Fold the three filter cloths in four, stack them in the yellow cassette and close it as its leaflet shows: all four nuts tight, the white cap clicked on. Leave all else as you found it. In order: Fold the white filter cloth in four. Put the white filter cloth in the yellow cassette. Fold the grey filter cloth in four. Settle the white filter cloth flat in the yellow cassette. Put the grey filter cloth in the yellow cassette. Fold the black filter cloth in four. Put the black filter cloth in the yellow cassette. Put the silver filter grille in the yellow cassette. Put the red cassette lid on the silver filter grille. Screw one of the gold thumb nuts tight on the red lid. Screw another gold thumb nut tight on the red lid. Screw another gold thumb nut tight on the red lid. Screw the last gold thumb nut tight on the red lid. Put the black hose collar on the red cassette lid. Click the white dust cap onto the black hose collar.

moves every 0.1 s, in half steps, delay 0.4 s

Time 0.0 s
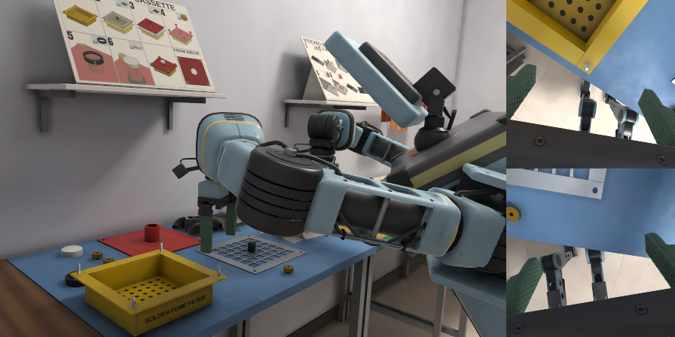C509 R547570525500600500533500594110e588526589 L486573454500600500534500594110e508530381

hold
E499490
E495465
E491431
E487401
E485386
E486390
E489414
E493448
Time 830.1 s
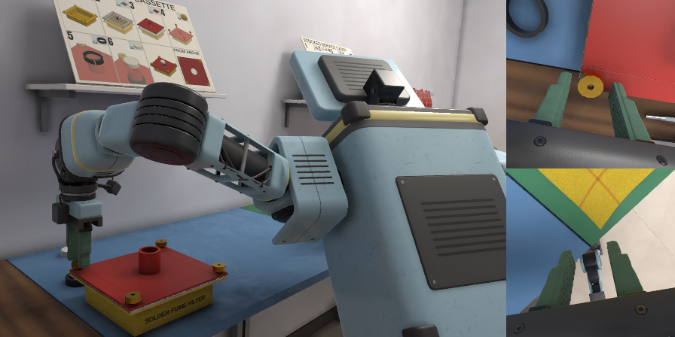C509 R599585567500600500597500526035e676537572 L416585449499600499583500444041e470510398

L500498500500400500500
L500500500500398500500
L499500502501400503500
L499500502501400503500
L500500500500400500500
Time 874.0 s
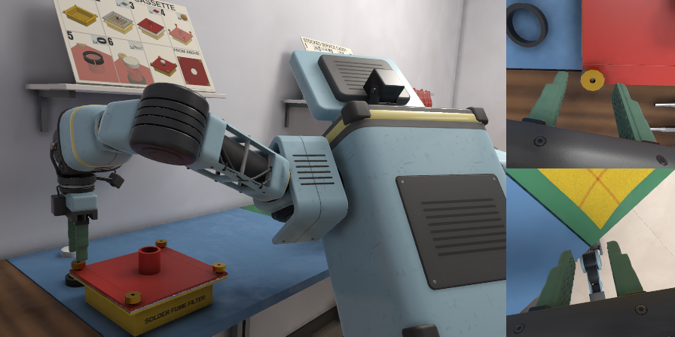C509 R600585567500600500597500526035e676537572 L415581450500600500562500421048e470511398

L494500517502476501500
L494500517502474501504
L493502514500474500500
L493502514500476500500
L494500517500476500500
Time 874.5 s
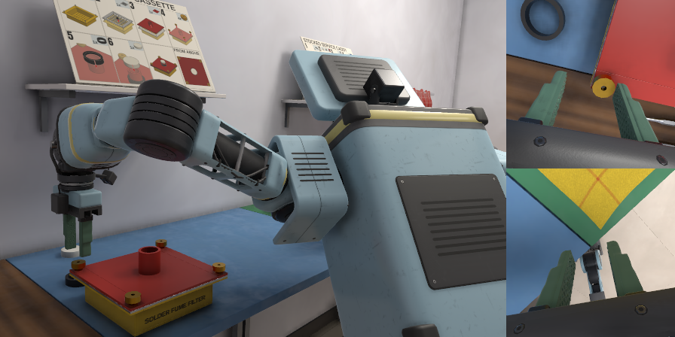C509 R599585567500600500597500526035e676537572 L413581454500600500578500438051e467510401

L494500517500474500503
L492502516500474500500
L493502514500476500500
L493500514500476500500
L493500514499476502504
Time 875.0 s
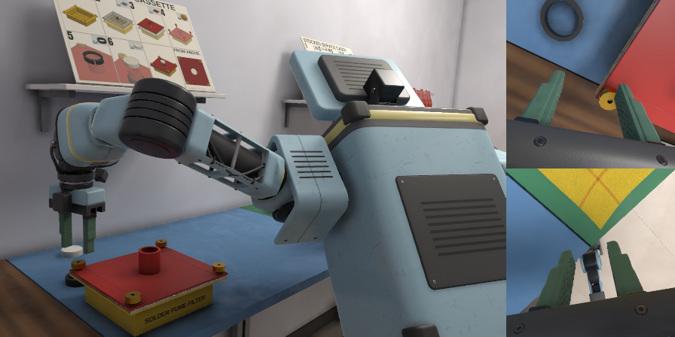C509 R599585567500600500597500526035e676537572 L412581459500600500591500458058e464509405

L494500517499474502500
L494502517500476500500
L493502514502476501500
L493502514500474500503
L492500516500474500500
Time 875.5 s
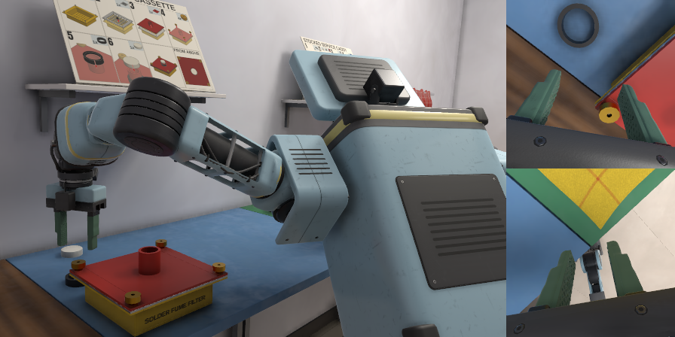C509 R599585567500600500597500526035e676537572 L410581463500600499598500480062e461509408

L494500517500476500500
L495504513500476500500
L496508511500476500503
L497512509502476501500
L497516508502476501500
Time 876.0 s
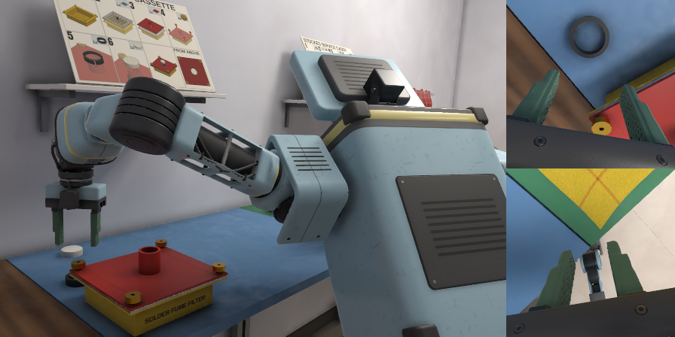C509 R599585567500600500597500526035e676537572 L408582467500600499600500504065e459509412

L498518506500474500500
L498518506500474500503
L497516508500476500500
L498518506500476500500
L496518505500474500500
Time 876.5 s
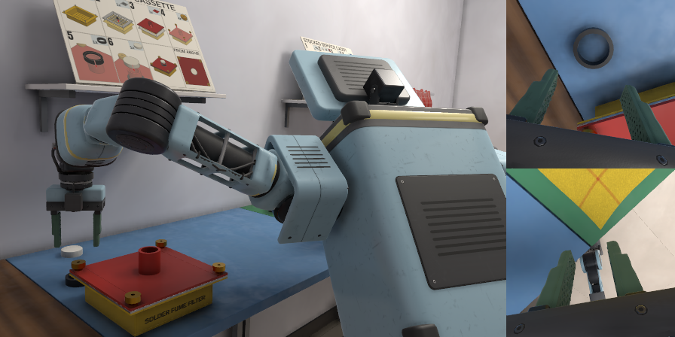C509 R600585567500600500597500526035e676537572 L407585470500600500596500526068e457509414

L498518506500476500500
L497518508500476500500
L497518508502476501504
L498516506502474501500
L498516506500476500500
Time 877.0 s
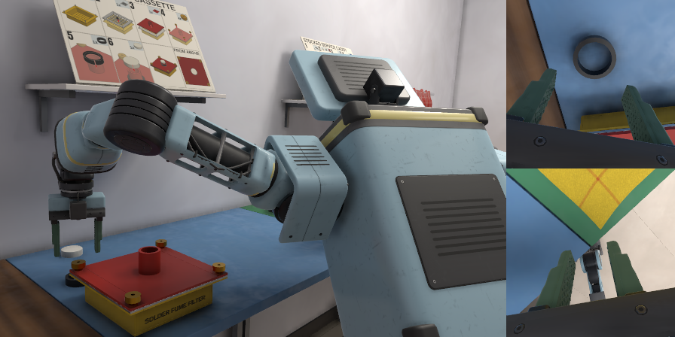C509 R599585567500600500597500526035e676537572 L406589471500600500587500549071e455510417

L498516506500480500500
L499512504500482500500
L499510502500486500500
L499506502500490500500
L499504502
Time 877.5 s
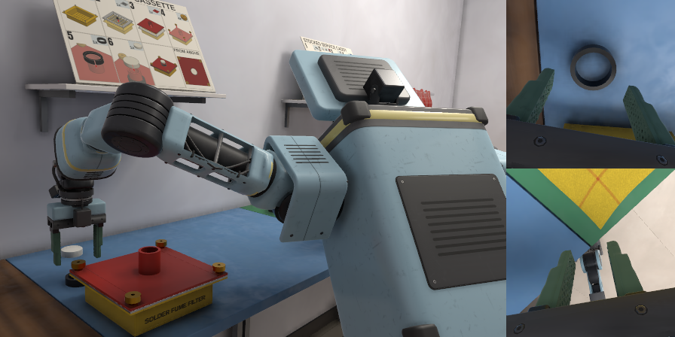C509 R600585567500600500597500526035e676537572 L406594473500600500574500567075e453511419

hold
hold
hold
L500502500
L502504501
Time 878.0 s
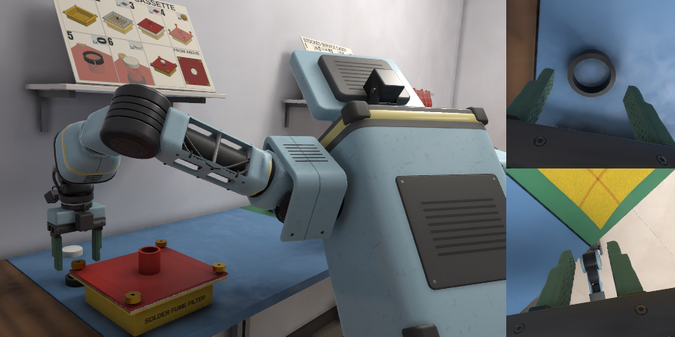C509 R599585567500600500597500526035e676537572 L405596473500600500567500574075e453512419

L502508501500500500497
L502510501
L500512500
L500512500499500502497
L500512500
L503512499500500500500
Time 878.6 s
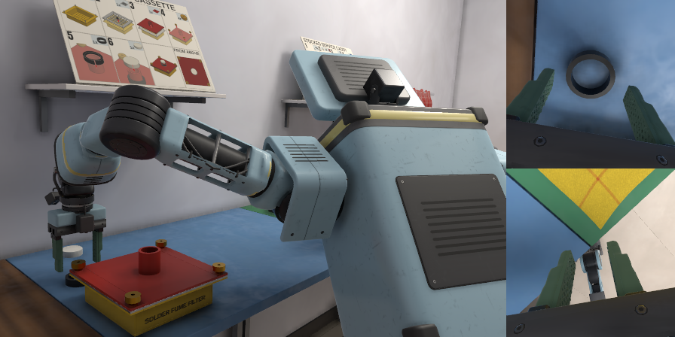C509 R599585567500600500597500526035e676537572 L406598474500600500568500574072e452512420

L503512499
L500512500500500500497
L499512502
L499512502
L500510500
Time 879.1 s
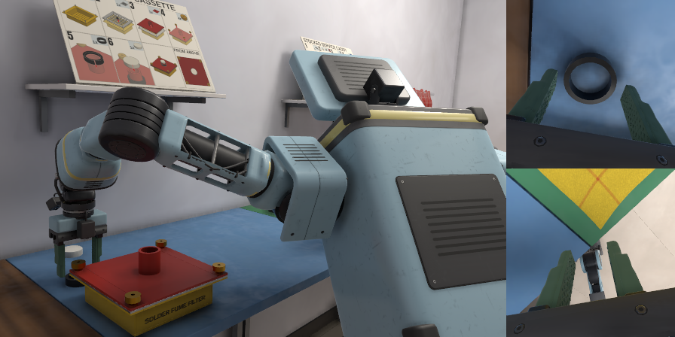C509 R599585567500600500597500526035e676537572 L406601474500600500568500574069e452513420

L501510498
L500510500
hold
L498502499
hold
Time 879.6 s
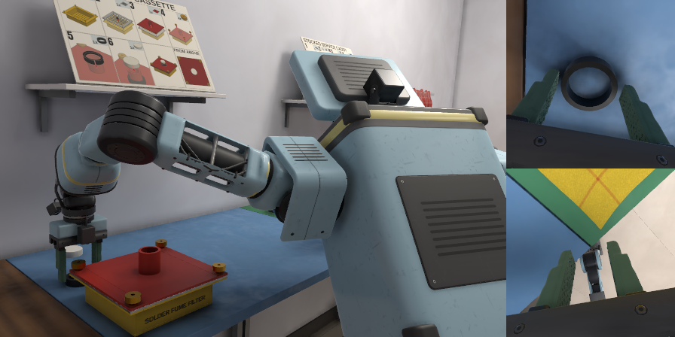C509 R599585567500600500597500526035e676537572 L406604474500600500568501574066e451514420

L500500500
L500500500502500501497
hold
L500500500500500500497
L500500500498500499497
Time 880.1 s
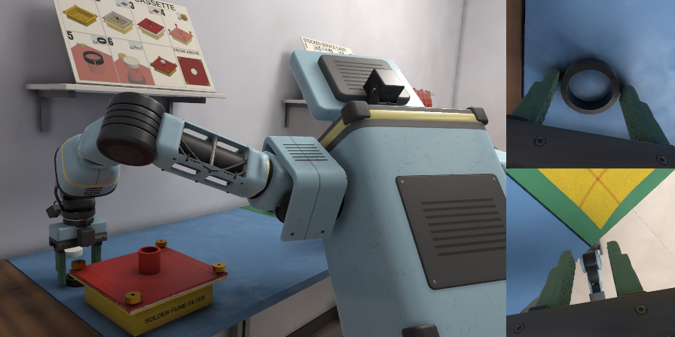C509 R600585567500600500597500526035e676537572 L406605474500600500568501574066e451515421

L500500500500500500497
L500500500500500500497
L500500500500500500497
hold
L500500500500500500497
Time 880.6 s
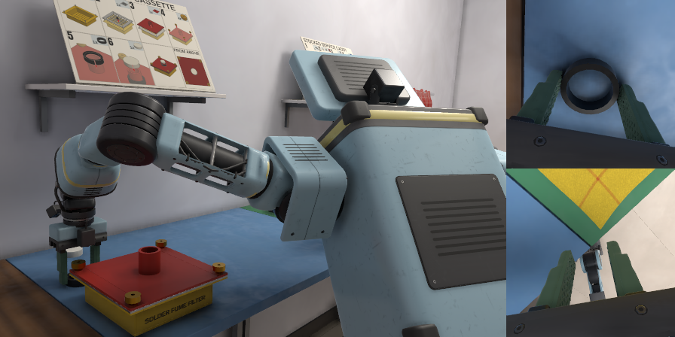C509 R599585567500600500597500526035e676537572 L406605474499600500568500574058e451515420

hold
L500500500500500500497
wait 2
L500490500
L500478500
L502462501
L503452499
L503440499
L508434496501500498500
L521438491
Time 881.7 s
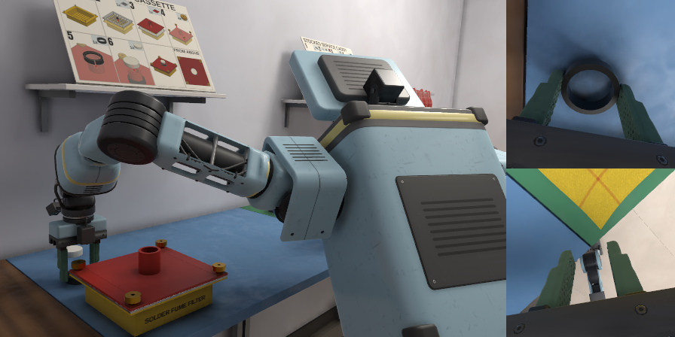C509 R599585567500600500597500526035e676537572 L406602474499600500567500574057e452513420

L533446485
L544452478
L553456473
L555460471
L555462471
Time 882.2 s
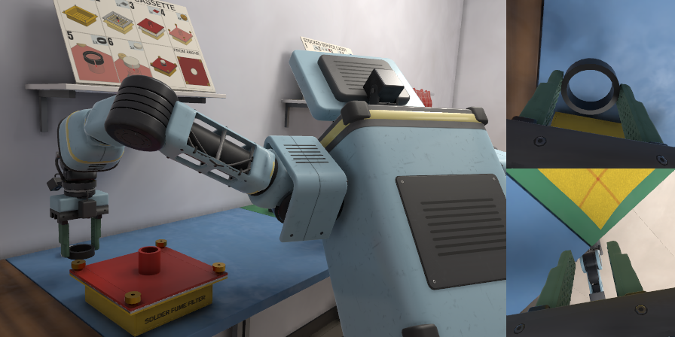C509 R599585567500600500597500526035e676537572 L409586472500600500568500574057e458505416

L558468470e548490456
L562476470e542516443
L563486468e540532438
L566492467e539540440
L567494467e539546442
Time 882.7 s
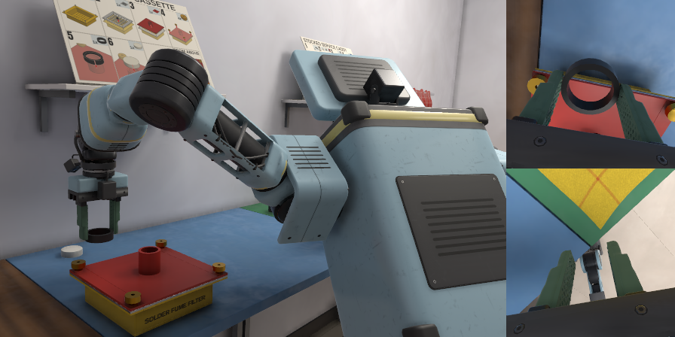C509 R599585567500600500597500526035e676537572 L423574465500600500568500574057e472498406

L566494467e538552444
L558496470e534548455
L547498477e528540465
L534498483e520532475
L524498487e513524483
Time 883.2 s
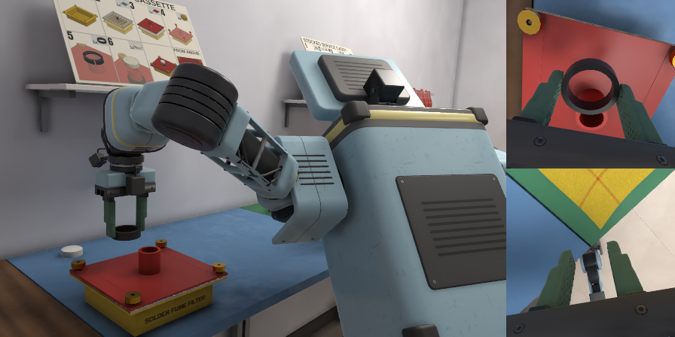C509 R600585567500600500597500526035e676537572 L440571456499600500568500573057e483509389

L513498494e505512491
hold
L500500500
hold
hold
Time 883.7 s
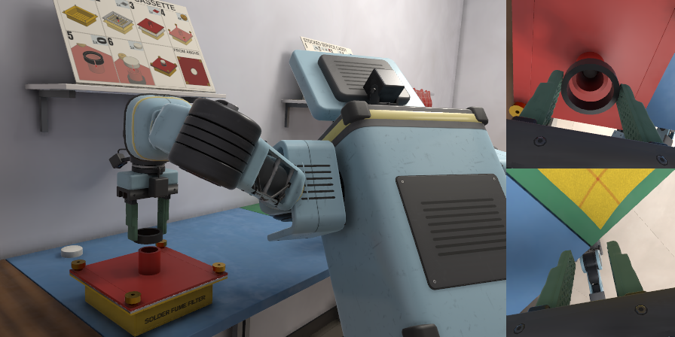C509 R600585567500600500597500526035e676537572 L450570451499600500568500573057e488517383

L500502500e496508499
L500506500501500498500e492518497
L498510499e491522497
L498510499e490522498
L500510500e492518499
L500512500498500499500e492516497
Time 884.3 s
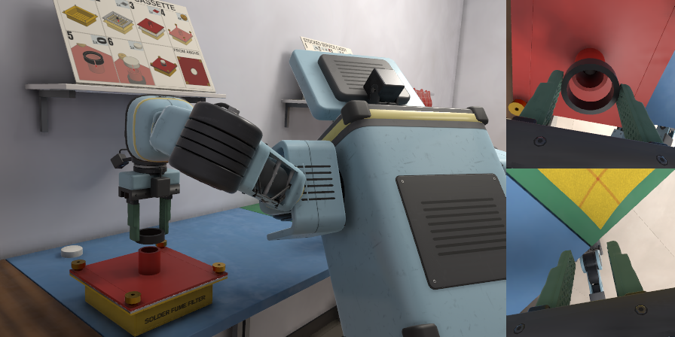C509 R600585567500600500597500526035e676537572 L451570451500600500568500573057e487519382

L500512500e492516497
L500510500e492520497
L500508500e492522497
L500506500
hold
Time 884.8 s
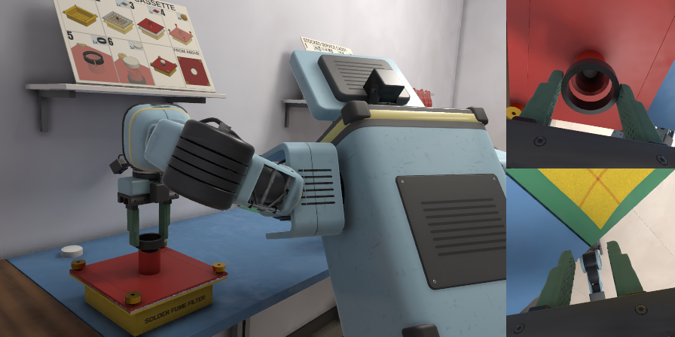C509 R600585567500600500597500526035e676537572 L450573451501600500568500573057e485524382

hold
hold
hold
hold
L500502500
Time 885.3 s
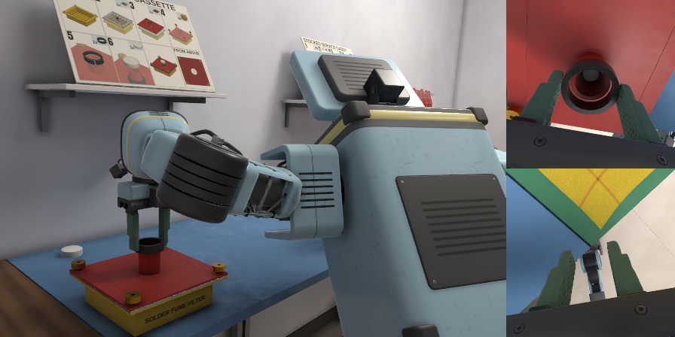C509 R599585567500600500597500526035e676537572 L450575451501600500568500573057e484527381

L500502500502498501500
L500504500
hold
L500504500
L500504500
L500504500
L500504500
L500504500
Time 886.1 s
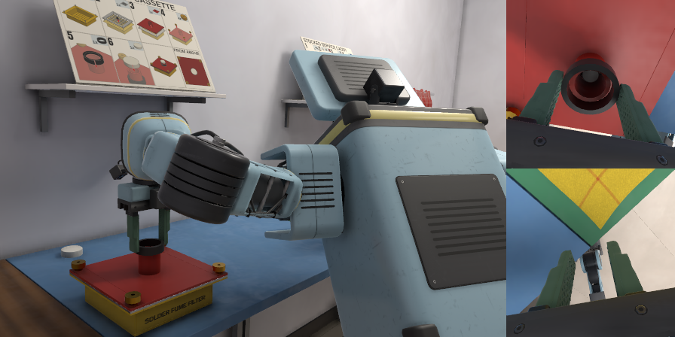C509 R599585567500600500597500526035e676537572 L450576451500600500567500574057e485527381

L500504500
L500504500
L500504500
L500504500
hold
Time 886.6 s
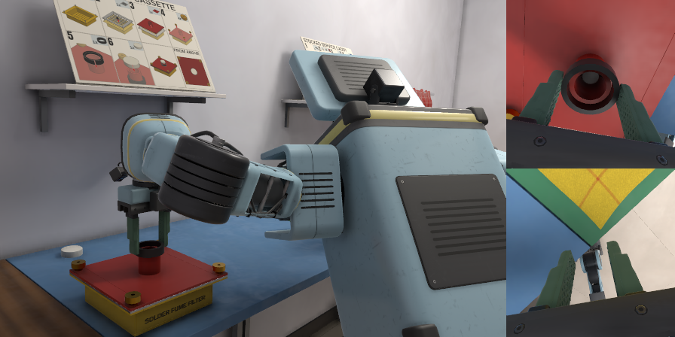C509 R599585567500600500597500526035e676537572 L450577451500600500567500574057e485527381

L500502500
hold
hold
hold
L500502500
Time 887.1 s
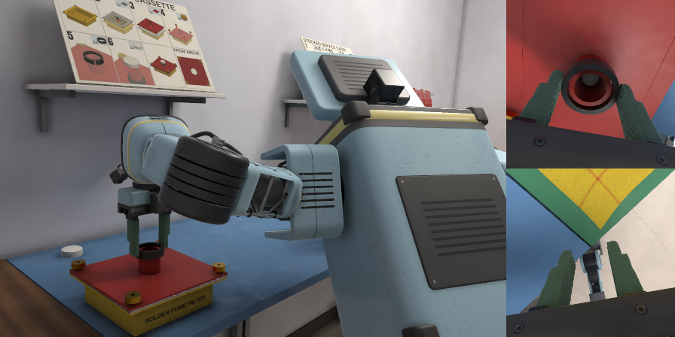C509 R599585567500600500597500526035e676537572 L450578451500600500567500574057e485527381

L500506500
L500508500
L500510500
L500512500
L500512500
L498510499
L498510499
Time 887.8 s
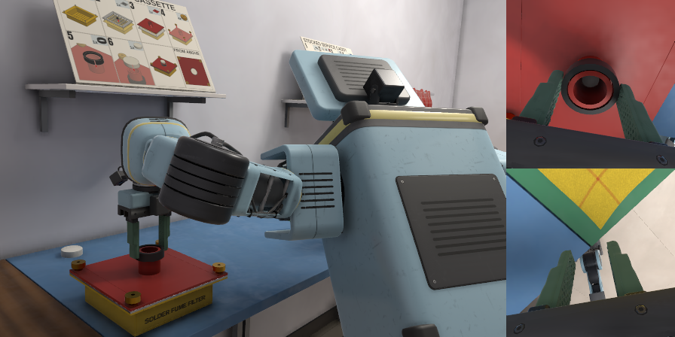C509 R599585567500600500597500526035e676537572 L450579451500600500567500574057e485527381

L500512500
L500512500499502502500
L500512500
L500512500
L500510500
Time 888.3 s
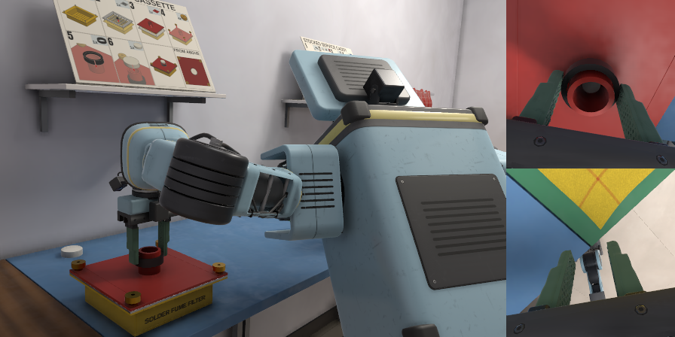C509 R599585567500600500597500526035e676537572 L450582451500600500567499574057e485528381

L500506500
L500504500
Le498508499
hold
hold
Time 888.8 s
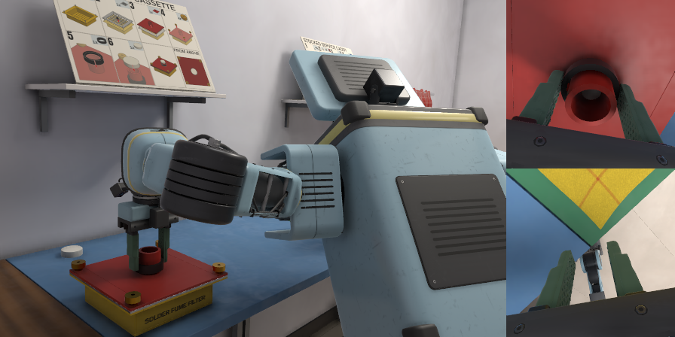C509 R599585567500600500597500526035e676537572 L450585451500600500568500573057e485528381

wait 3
L500502500
hold
L500504500
L500504500
L502504501
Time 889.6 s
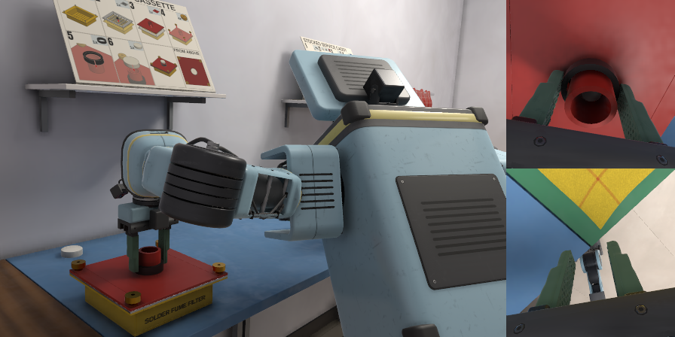C509 R599585567500600500597500526035e676537572 L450586451499600500568500573057e484529381

L502504501
L500500500
hold
hold
hold
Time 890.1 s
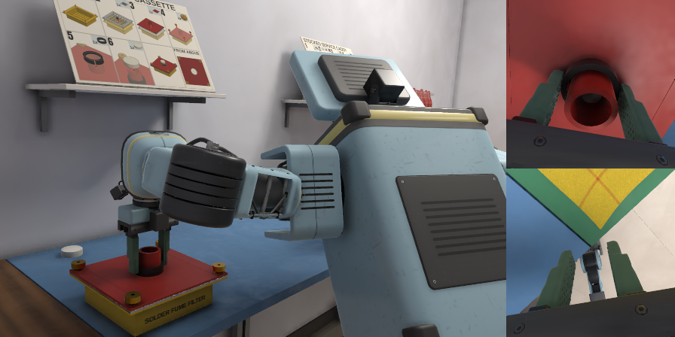C509 R600585567500600500597500526035e676537572 L450586451499600500568501573057e484529381

hold
hold
hold
L500502500
L500504500
L500506500
L500506500501500498500
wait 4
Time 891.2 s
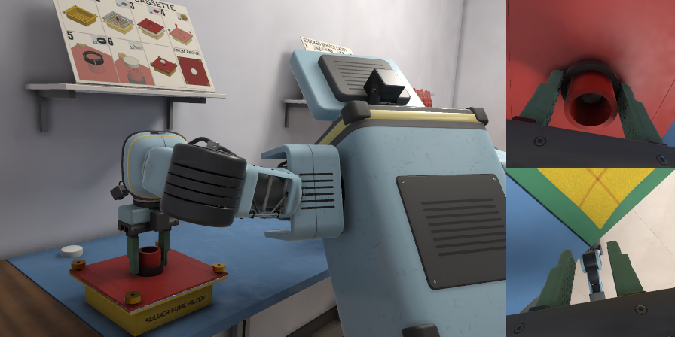C509 R600585567500600500597500526035e676537572 L450586451499600500568500573057e484529381

hold
hold
hold
hold
hold
L500506500
hold
hold
L500500500
hold
hold
hold
hold
hold
L500500500500500500513
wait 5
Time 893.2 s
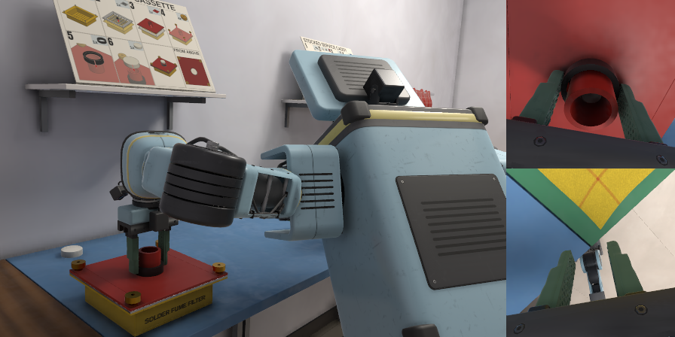C509 R599585567500600500597500526035e676537572 L450586451500600500568500573068e484529381

L500492500
L500482500
L500468500498498499500
L497458503498498499503
L486460516
L471470528e460498522
L458486540e443502532
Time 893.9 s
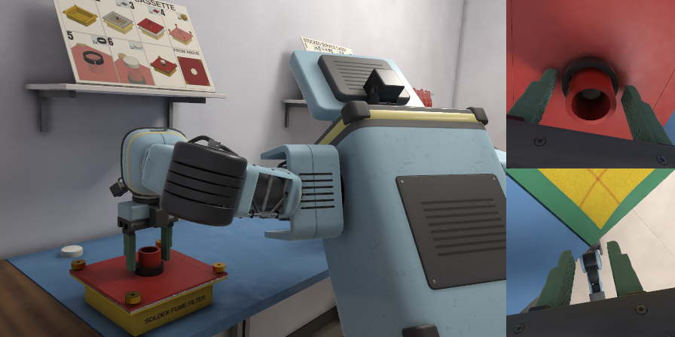C509 R599585567500600500597500526035e676537572 L450583451500600500567500574070e484527381

L448498549e435500542
L445502552e434502546
L445502552e438506547
L443504551e442510549
L445506552
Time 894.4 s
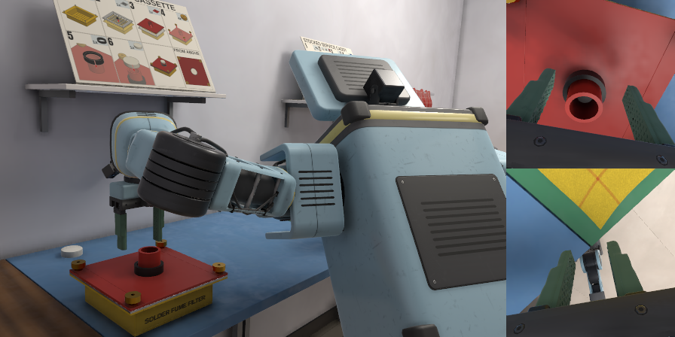C509 R599585567500600500597500526035e676537572 L442576459501600500567500574073e473526388

L445510552
L445518550
L448522549
L448524549
L448526549
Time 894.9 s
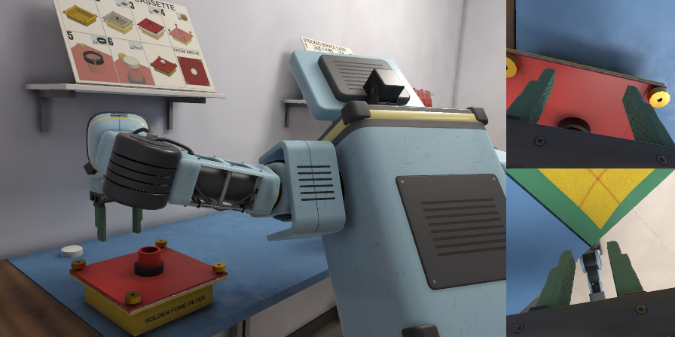C509 R599585567500600500597500526035e676537572 L427578473501600499567500574073e457529402

L448526549
L448526549
L446526548
L446524548
L448524549
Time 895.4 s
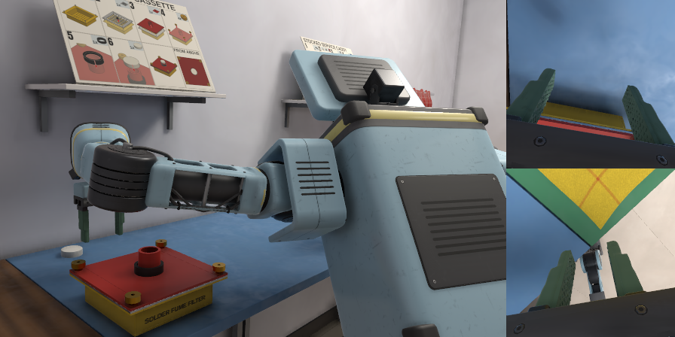C509 R599585567500600500597500526035e676537572 L413584486501600500567500574073e446535417

L448524549
L445524550
L446524548
L446522548e493526576
L452518542
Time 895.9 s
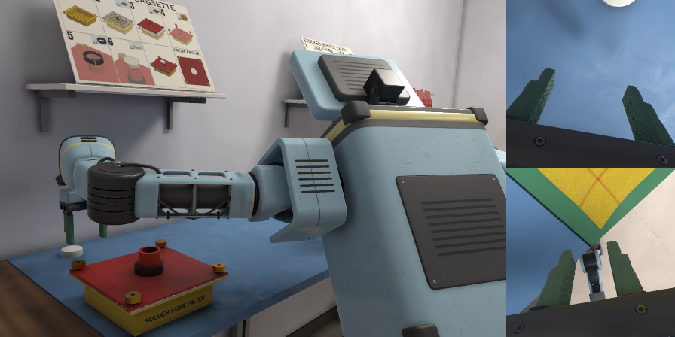C509 R599585567500600500597500526035e676537572 L399591500501600500567500574073e439546435

L462514535
L471512526
L479508518
L488504510
hold
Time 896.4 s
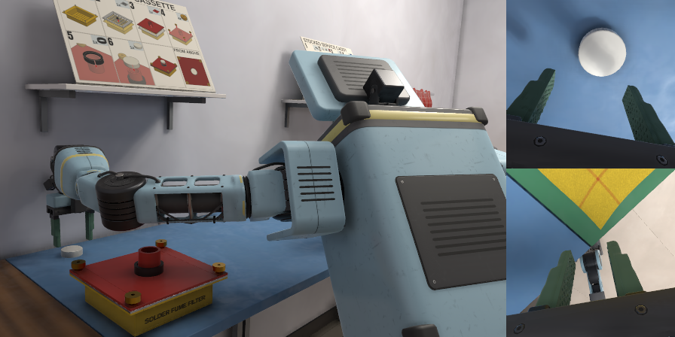C509 R599585567500600500597500526035e676537572 L386596512501600500567500574073e437553455

hold
hold
L500500500500500500497
L501504503
L502506505
L502508507499502502500
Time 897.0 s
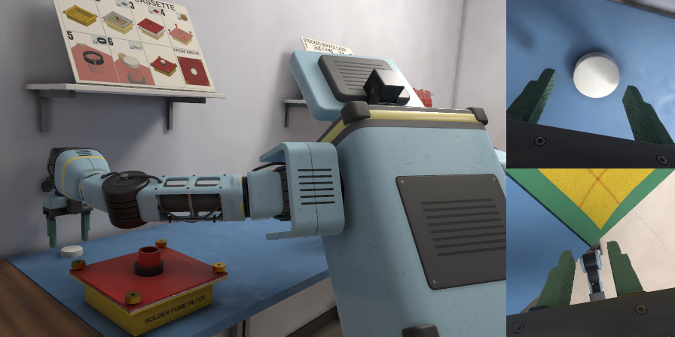C509 R599585567500600500597500526035e676537572 L383598514500600500567500574073e438553460

L502508507501502503497
L502510505
L501512503
L499512502
L499510502500500500497
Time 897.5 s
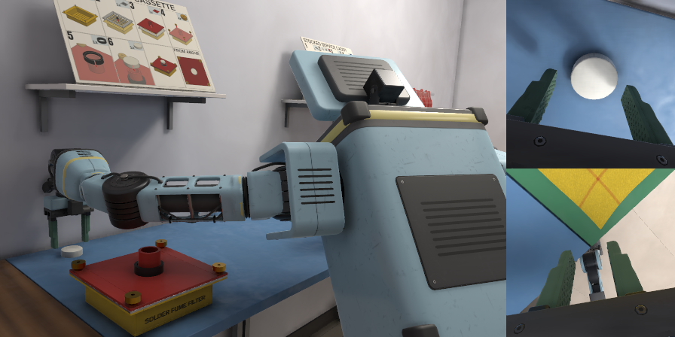C509 R599585567500600500597500526035e676537572 L384599515500600500568501573067e438554460

L499510502
L501512503
L500512500500500500497
L500510500
L500508500
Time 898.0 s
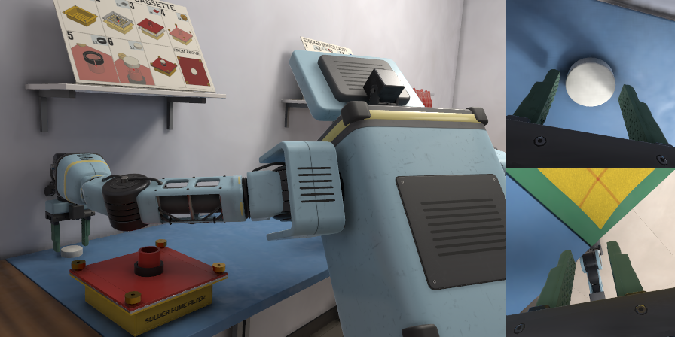C509 R599585567500600500597500526035e676537572 L384602516499600500568500573064e438555460

L500506500
hold
L500500500
hold
L500500500500500500493
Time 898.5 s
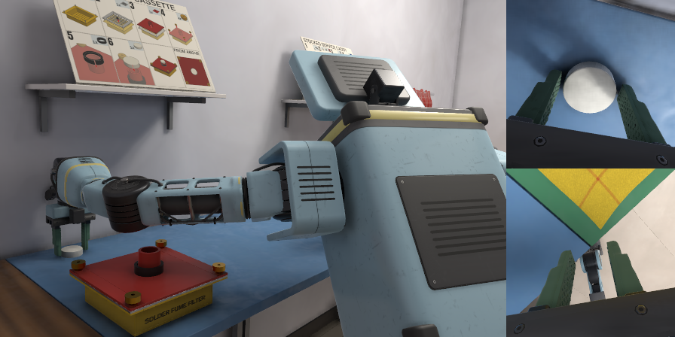C509 R599585567500600500597500526035e676537572 L384605516499600500568500573061e438556460

hold
hold
hold
hold
hold
L500500500500500500491
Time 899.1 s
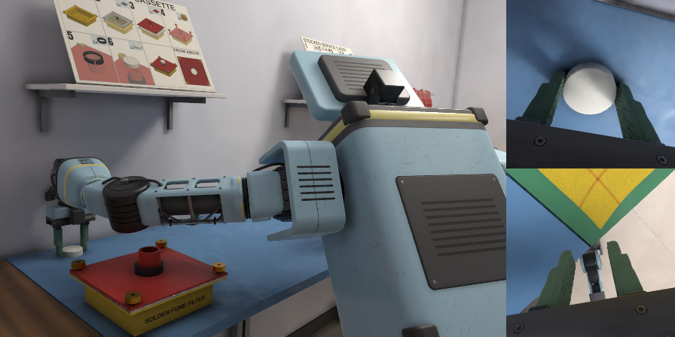C509 R599585567500600500597500526035e676537572 L384605516499600500568500573054e438556460

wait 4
L500500500500500500491
hold
hold
L500488500
L501476498
L503464497
L507458494501498498500
L520458482
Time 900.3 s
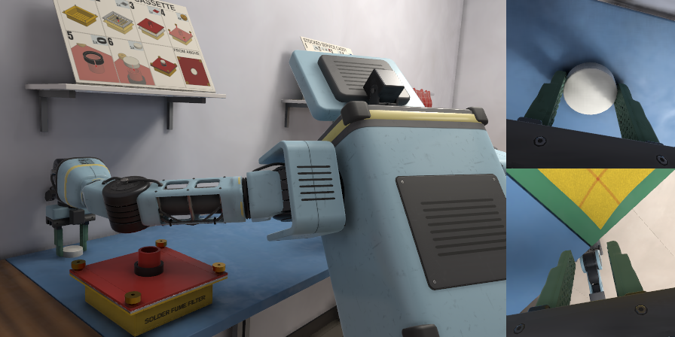C509 R599585567500600500597500526035e676537572 L384605516499600500568500573052e438556460

L533462467
L542468456
L548474451
L553478449
L554478447
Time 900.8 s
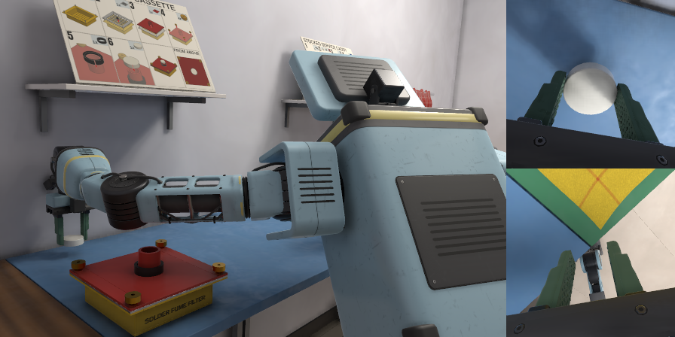C509 R599585567500600500597500526035e676537572 L387595513500600500567500574052e437553453

L554476447
L553476449
L553476449
L553476449e528464436
L552474451e527474444
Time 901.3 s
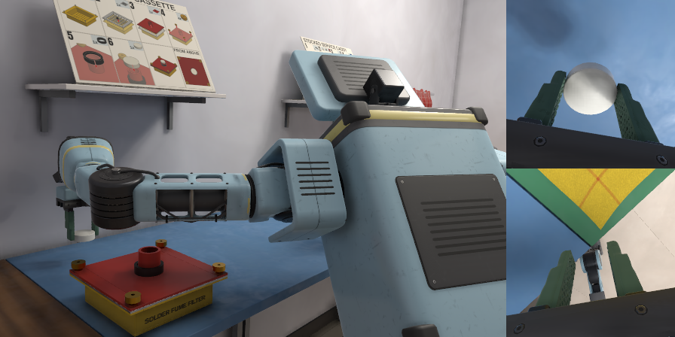C509 R599585567500600500597500526035e676537572 L400588500499600500567500574052e440544432

L552472451e531474445
L550472450
L552474451
L551472453
L552474451
